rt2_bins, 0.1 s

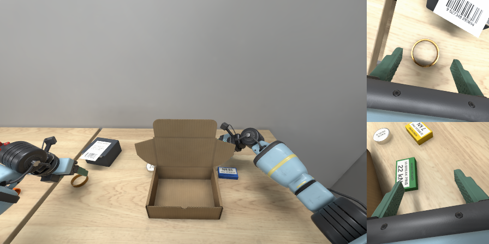R 672 -109 62, 28 75 -59, 94 -35 0, 85. L 549 427 66, 43 2 -90, 5 -100 0, 82. Base. Camera 184 -1 550, 83 0 -55, 0 -100 0

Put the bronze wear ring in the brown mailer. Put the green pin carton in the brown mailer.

0 124 136 126 130 128 141 51 130 129 121 128 128 128 65 128 128 128
